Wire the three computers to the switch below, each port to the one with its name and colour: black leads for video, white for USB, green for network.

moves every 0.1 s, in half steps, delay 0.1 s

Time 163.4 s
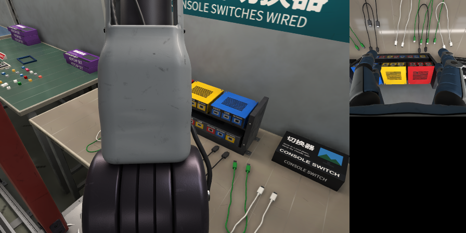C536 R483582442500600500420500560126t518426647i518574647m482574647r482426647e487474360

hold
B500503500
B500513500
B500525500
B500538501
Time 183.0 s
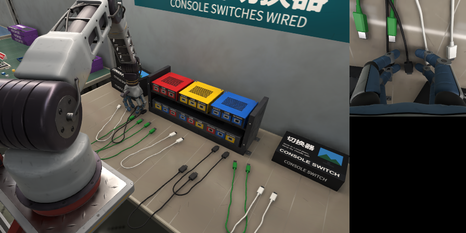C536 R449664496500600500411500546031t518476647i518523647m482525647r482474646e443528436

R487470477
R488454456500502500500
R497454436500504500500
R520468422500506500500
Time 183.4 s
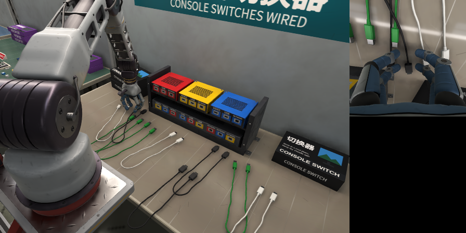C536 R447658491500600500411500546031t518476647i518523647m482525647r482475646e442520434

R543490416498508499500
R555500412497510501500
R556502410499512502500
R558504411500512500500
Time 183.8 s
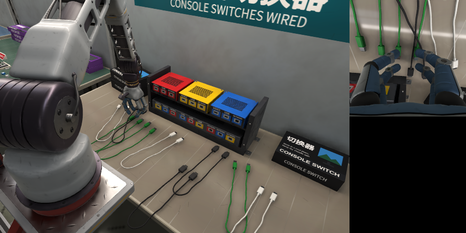C536 R454654473500600500414500551031t518476647i518523647m482525647r482475646e448508428

R557502413498510499500
R554502418498510499500
R548504426500508500500
R532516452500506500500
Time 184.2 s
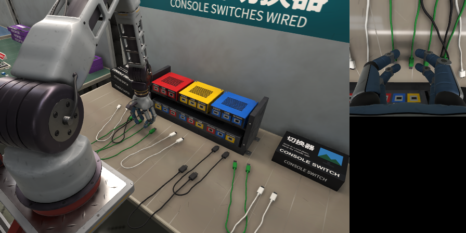C536 R466655454500600500419500558031t518476647i518523647m482525647r482475646e458503423

R514526478
R503520492
R501506498
hold
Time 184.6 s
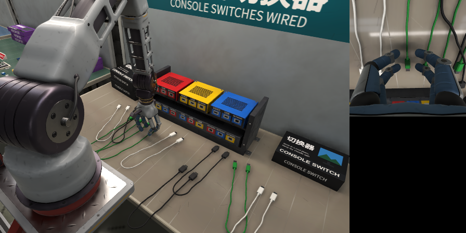C536 R471658447500600500420500561031t518476647i518523647m482525647r482475646e463505423

hold
hold
R500504500t500504500i500497500m500495500r500502501
R502506501500498500500r500504501
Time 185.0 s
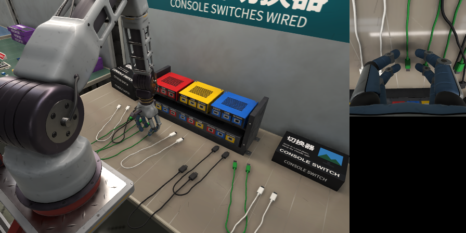C536 R471659447500600500420500561031t518477647i518523647m482525647r482475646e463505423

R502504501i500497500r500504500
Rt500503499i500496499m500495499r500504499
Rt500500499i500499500m500499500r500502500
Rt500499500
hold
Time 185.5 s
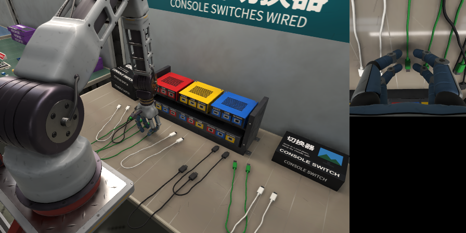C536 R471659447500600500420500560023t518481646i518519646m482519647r482480647e463506423

Rm500501500
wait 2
R500510500
R500522500
R500526500
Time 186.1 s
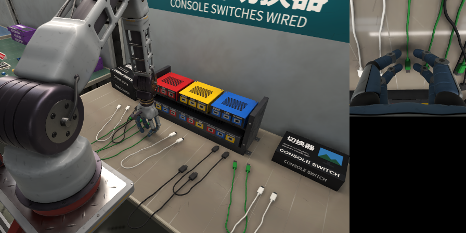C536 R471661447500600500420500560024t518480647i518520646m482520647r482480647e463506423

R499522497
R500512500
R500504500
hold
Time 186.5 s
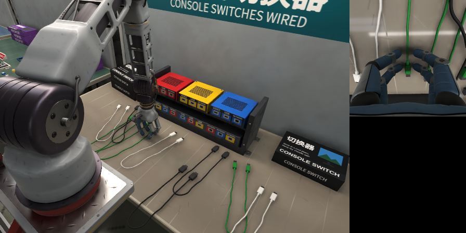C536 R471664447500600500420500560024t518480647i518520646m482520647r482480647e464510425

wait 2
Rm500482495r500518495
Rm500480493r500519494
hold
Rr500512496
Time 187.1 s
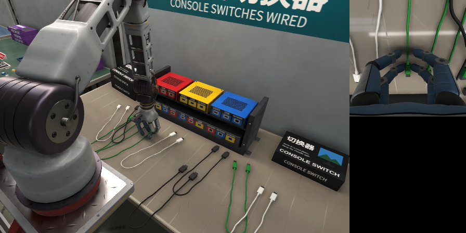C536 R471664447500600500420500560024t518480646i518520646m482513645r482487645e464510425

hold
hold
hold
hold
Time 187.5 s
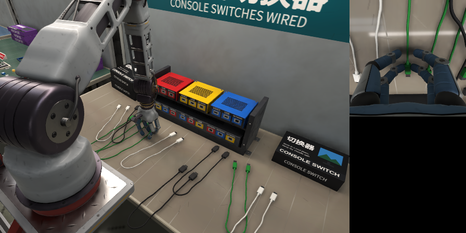C536 R471664447500600500420500560024t518480646i518520646m482513645r482487646e464510425

hold
R500484500
R500460500500502500500
R502430497500504500500
R512412493500506500500
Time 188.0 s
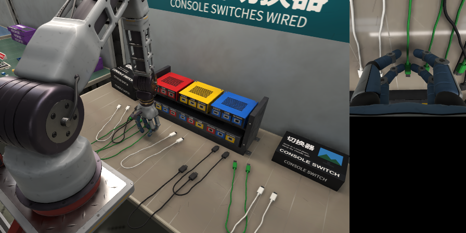C536 R471660447500600500420500560024t518480647i518520646m482513645r482487646e463506423

R535416480500512500500
R562436467500514500500
R583468454500516500500
R591494449498516499500
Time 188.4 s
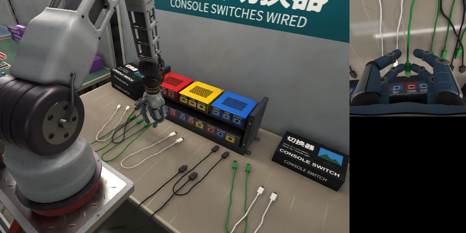C536 R481642441500600501426499567024t518480647i518520646m482513645r482487646e466492412

R594506447498516499500
R594508447500516500500
R594508447500516500500
R594508447498516499500
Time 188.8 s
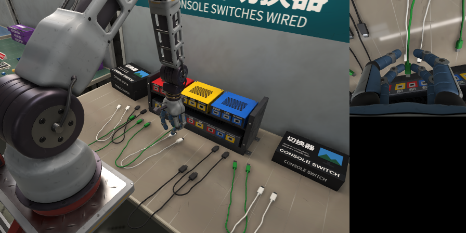C536 R501643429500600500435499576024t518480647i518520646m482513645r482487646e481492404

R593510446498516499500
R589516448500514500500
R567540460500510500500
R541566477499506497500
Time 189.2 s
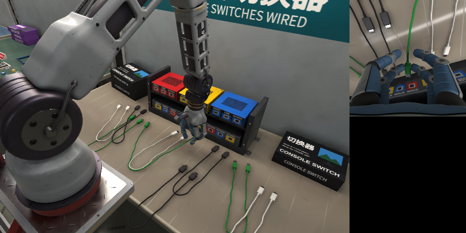C536 R519646419499600500443500582024t518480647i518520646m482513645r482487646e495495396

R518574490499504497500
R507564497
R500546500500500500500
R499528502
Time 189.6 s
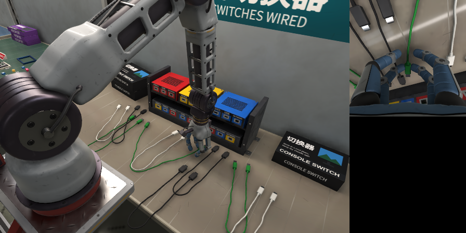C536 R524661416500600500446500584024t518480647i518520646m482513645r482487646e504507398

R498512499
hold
R500500500
hold
Rm500507500r500492500
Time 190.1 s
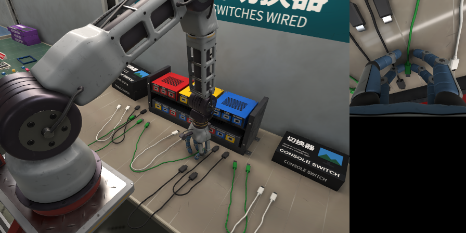C536 R524664416500600500446500584024t518480647i518520646m482513645r482487646e505510399

Rm500513499r500488499
Rm500511498r500489498
Rm500509500r500492500
Rm500501502r500499501
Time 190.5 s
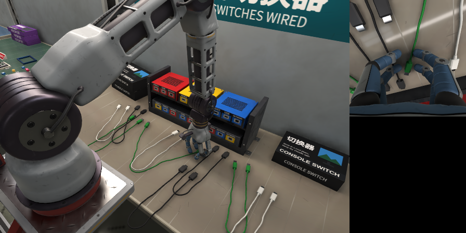C536 R524664416500600500446500584024t518480647i518520646m482523644r482476644e505510399

Rm500498503r500503502
hold
Rm500497501
hold
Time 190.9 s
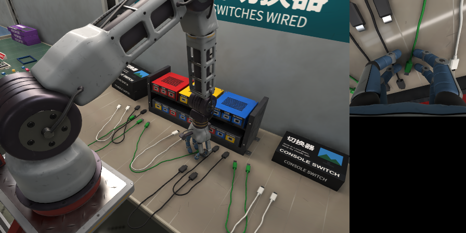C536 R524664416500600500446500584024t518480647i518520646m482522647r482478646e505510399

Rr500501500
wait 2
R500484500
R495464504
R476454515500494500500
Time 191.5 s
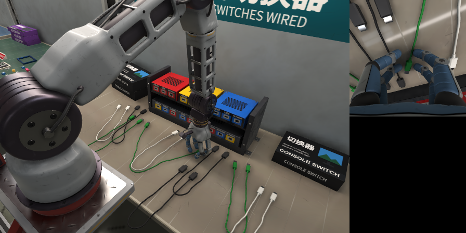C536 R524661416500600500446500584024t518480647i518520646m482521647r482479646e505509399

R456456531500486500500
R437472545500480500500
R424492553500476500500
R418502556500474500500
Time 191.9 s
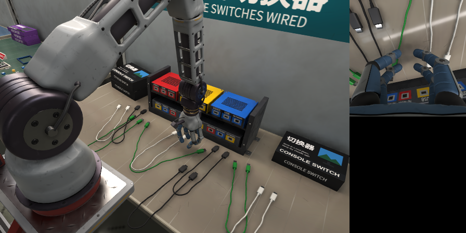C536 R513654424500600500436500577024t518480647i518520646m482521647r482479646e496501401

R416502555500474500500
R418502556499474502500
R418502556499474502500
R418502556502474501500
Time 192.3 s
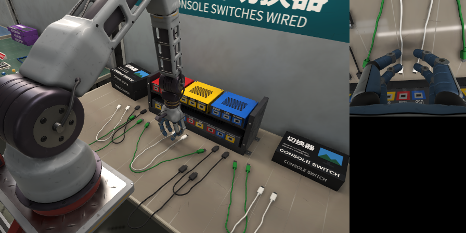C536 R495654436500600499422501563024t518480647i518520646m482521647r482479646e482501411

R418502556502474501500
R418502556500474500500
R418500556500476500500
R423500552502476501500
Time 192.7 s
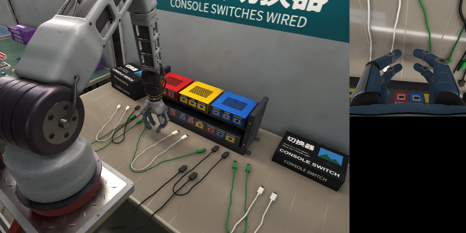C536 R477655448501600500411501547024t518480647i518520646m482521647r482479646e468503419

R433504547502478501500
R457516529500486500500
R482526512
R498520503
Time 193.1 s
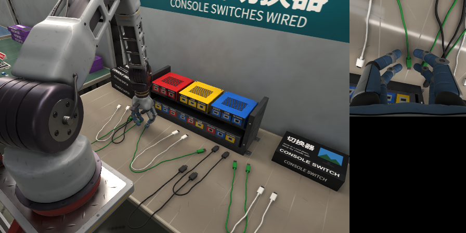C536 R465657457501600500406501535024t518480647i518520646m482521647r482479646e457505424

hold
hold
hold
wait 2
R500512500500498500500
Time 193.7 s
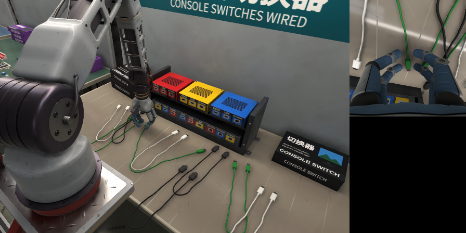C536 R465659457500600500406500535024t518480647i518520646m482521647r482479646e457507426

R500524500500496500500
R500528500500494500500
R500524500
R500516500500498500500
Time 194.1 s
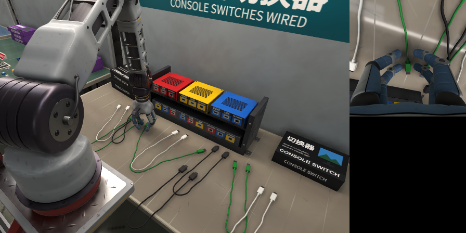C536 R465663457500600500405500532024t518480647i518520646m482521647r482479646e457511427

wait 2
Rm500501500
hold
Rm500502500
Rm500502501
Rr500500501
Rm500493501r500509500
Rm500482495r500522491
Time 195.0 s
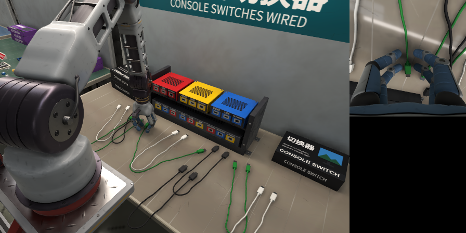C536 R465664457500600500405500531024t519480647i518520646m482521646r482479646e458512428

Rm500482495
Rm500488496
Rm500488496r500511495
Rm500487496
